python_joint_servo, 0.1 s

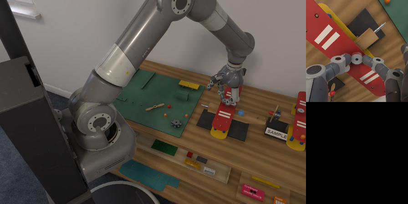R joints 3 39 -1 92 -14 57 -95, 655 -34 932, 0 1 -100, 25 97 1, 21, tips 0 -24 176, 30 98 175, 0 21 178, -30 98 175. Torso joints 773. Base. Camera -50 -518 1636, 40 63 -67, 84 -55 -2
arm.servo_j([0.045, 0.673, -0.021, 1.611, -0.236, 0.997, -1.661])
arm.gripper.move(0.021)
arm.move_thumb(0.000, -0.024, 0.176)
arm.move_index(0.030, 0.098, 0.175)
arm.move_middle(0.000, 0.021, 0.178)
arm.move_ring(-0.030, 0.098, 0.175)
torso.move(0.773)
base.move(0.000, 0.000, 0.000)

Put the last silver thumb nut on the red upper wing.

arm.servo_j([0.038, 0.677, -0.026, 1.611, -0.243, 0.997, -1.653])
arm.gripper.move(0.006)
arm.move_thumb(0.000, -0.015, 0.173)
arm.move_middle(0.000, 0.009, 0.174)
arm.move_ring(-0.030, 0.096, 0.175)
